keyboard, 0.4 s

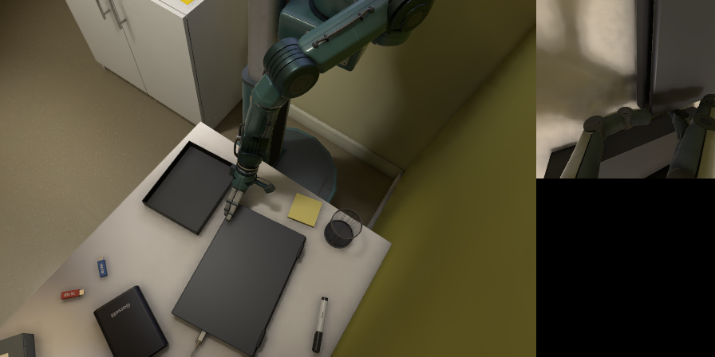R -29 967 397, -17 93 -34, -41 -38 -83, 39, tips 0 18 99, 10 86 108, -10 56 123. Camera 976, 5 90 44, 100 -6 0

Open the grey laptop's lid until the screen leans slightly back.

> d4 r7 i5 e1 l10 x14
